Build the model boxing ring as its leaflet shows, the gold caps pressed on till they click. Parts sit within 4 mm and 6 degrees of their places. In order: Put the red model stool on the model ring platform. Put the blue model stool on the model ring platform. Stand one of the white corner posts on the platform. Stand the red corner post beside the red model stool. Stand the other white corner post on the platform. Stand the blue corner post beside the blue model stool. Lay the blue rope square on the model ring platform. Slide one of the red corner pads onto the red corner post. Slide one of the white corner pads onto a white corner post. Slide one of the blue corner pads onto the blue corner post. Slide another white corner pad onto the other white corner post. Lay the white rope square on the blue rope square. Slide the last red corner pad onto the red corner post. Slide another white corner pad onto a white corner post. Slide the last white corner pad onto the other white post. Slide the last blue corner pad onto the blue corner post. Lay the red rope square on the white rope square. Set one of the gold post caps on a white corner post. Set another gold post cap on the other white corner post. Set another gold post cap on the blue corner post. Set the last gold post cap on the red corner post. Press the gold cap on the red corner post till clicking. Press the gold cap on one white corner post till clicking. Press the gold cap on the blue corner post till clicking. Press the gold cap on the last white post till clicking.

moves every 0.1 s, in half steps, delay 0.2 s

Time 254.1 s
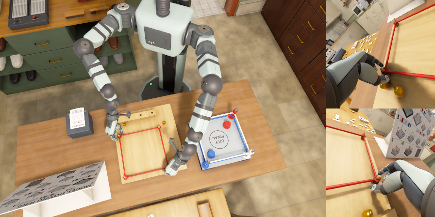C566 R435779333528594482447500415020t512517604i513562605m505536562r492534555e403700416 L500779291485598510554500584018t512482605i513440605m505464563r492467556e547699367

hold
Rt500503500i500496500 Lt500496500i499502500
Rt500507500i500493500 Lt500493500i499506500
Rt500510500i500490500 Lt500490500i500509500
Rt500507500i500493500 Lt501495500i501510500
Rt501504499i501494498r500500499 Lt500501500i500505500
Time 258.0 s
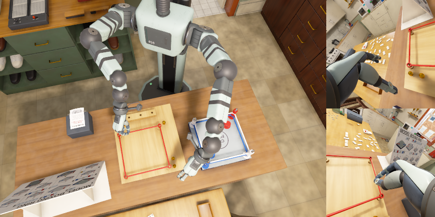C566 R453745328529594483448500414000t513533604i514546604m506537556r492534552e417682414 L519745287485598509552500585081t512510603i520411604m505411605r492466555e557682372

R463532519497500494500t500489500i500511500m500500502 L488510512500478502500t500489500i500511500m500512500
R448546526497500493500i500508500 L487512515500470502500t500490500i500511500m500511500
R437556530494500491500i500504500m500500502 L485514515501464504500t500489500i500511500m500511500
R435560533494500491500m500500503 L487514515501462504500t500493500i500511500m500511500
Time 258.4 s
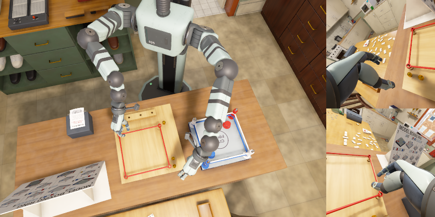C566 R449749329531593482448500414014t513521604i513558605m506537559r492534555e412684416 L518746288483598508544500590064t513498605i520420606m505423605r492466555e558681373

R440554530495500493500t500499500 L488514512501462504500t500494500i500511500m500505500
R453542523497500494500 L488512512501462504500t500496500i500504500m500505500
R470528516497500496500 L490512512501460504500i500504500m500503500
R484514511 L490512512501460504500t500497500
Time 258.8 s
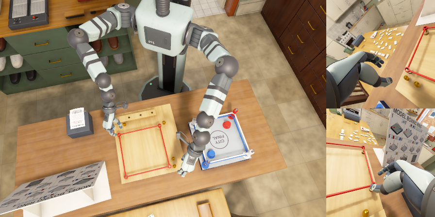C566 R434762335537590478448500414020t513517604i513562605m506537562r492534555e396692423 L514750290478598503516500599040t512488604i520435605m505435605r492466555e557678375

L490512512499462504500t500497500i500503500
L490512512499462504500t500499500i500501500
L490512510498462502500t500499500i500501500m500501500
L488510510498462502500m499500500
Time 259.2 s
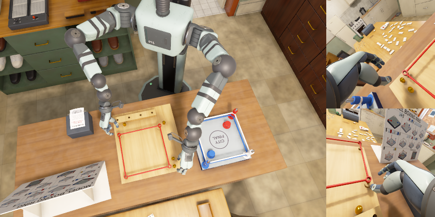C566 R431765337538590478449500414020t513517604i513562605m506537563r492534555e394693425 L512752292475597498490500600035t513485605i520438605m505438605r492466555e554677374

L488512512499462504500m500499500
L488512512499460504500m500499500
L490512512498460502500
L488512512498462502500
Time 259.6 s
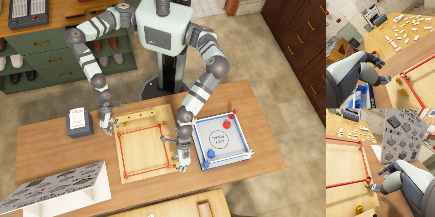C566 R431765337538590478449500414020t513517604i513562605m506537563r492534555e394693425 L510756293474596489460500592034t513484605i520438605m505438605r492466555e546678373

L488512512497462505500
L488514512496460503500
L486514513496460503500
L486516513496462503500
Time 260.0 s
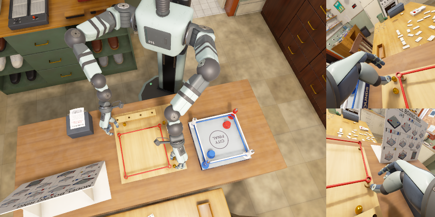C566 R431765337538590478449500414020t513517604i513562605m506537563r492534555e394693425 L508758295476595482439500579034t513484605i520438605m505437605r492466555e539680372

L486516513496466503500
L488514512498472500500
L492510510498482500500
L495506507498490500500
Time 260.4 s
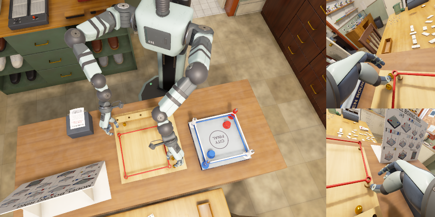C566 R431765337538590478449500414020t513517604i513562605m506537563r492534555e394693425 L505762297480594473419500559034t513484605i520438605m505437605r492466555e528685371

hold
hold
hold
hold
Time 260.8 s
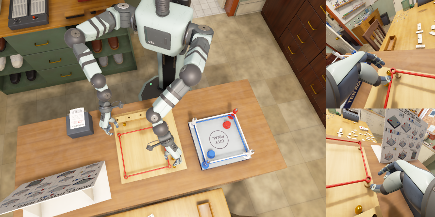C566 R431765337538590478449500414020t513517604i513562605m506537563r492534555e394693425 L503763298483594471414501551034t513484605i520438605m505437605r492466555e523688372

R509508492 L500508492500500502500
R515516485500502500500 L499518482
R514518487 L499522484
R509514494 L500518492
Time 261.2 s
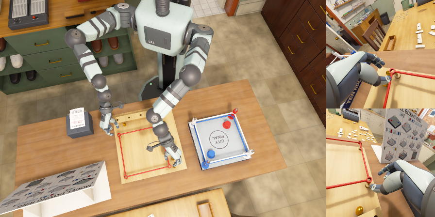C566 R433767335538590478448500414020t513517604i513562605m506537563r492534555e396695423 L503765296482594471414500551034t513484605i520438605m505437605r492466555e522691371

R508516499 L497520496500502500500
R510520500 L495522497
R510518498e508522488 L497522496
R507514497 L500516498
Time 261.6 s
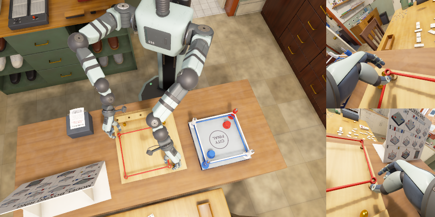C566 R435771334538590477448500415020t513517604i513562605m506537563r492534555e398697421 L502770293482594471415500552034t513484605i520438605m505437605r492466555e520695371

L500508500
hold
hold
hold
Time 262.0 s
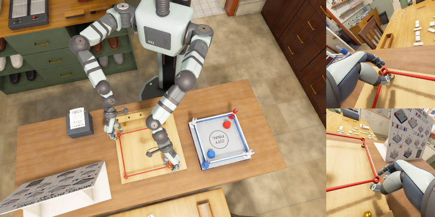C566 R436773333538590477448500415020t513517604i513562605m506537563r492534555e398699420 L502773293482594471415499552034t513484605i520438605m505437605r492466555e519697371

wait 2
Rt500504500i500498500 Lt500496500i500504500m500504500
Rt500507500i500494500 Lt500493500i500508500m500507500
Rt500510500i500491500 Lt500490500i500510500m500510500
Rt500510500i500489500 Lt500489500i500506500m500510500
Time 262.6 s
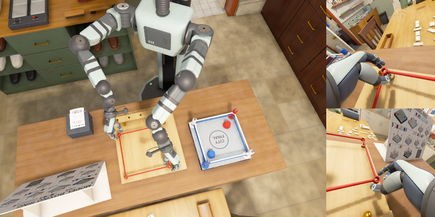C566 R436773333538590477448500415018t513518604i513561605m506537563r492534555e398699420 L502772293482594471415499552030t513482605i520440606m505439605r492466555e519697371

Rt500503499i500497499m500500499 Lt500496500i500506500m500505500
Rt501507498i501494498m500500497r500500498 Lt500500499i500502500
Rt500508497i501494497 Lt500497499i499503499m500502499
Ri501493498m500500497r500500497 Lt501491497i499504498m500503498r500500498
R501494504m500500497 L501494504t501492498i499503499
